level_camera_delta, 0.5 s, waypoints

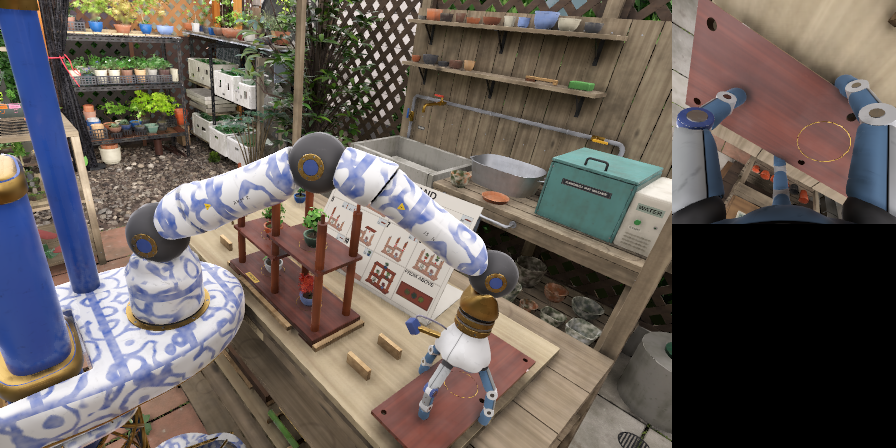R 239 584 489, -14 98 -13, 75 19 63, 116, tips 0 -56 149, 66 30 147, -64 29 147. Base. Camera 640, 4 46 89, 100 -8 0

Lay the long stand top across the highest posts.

R490430520500485500483t500503500i472492503m528492502 B500500500
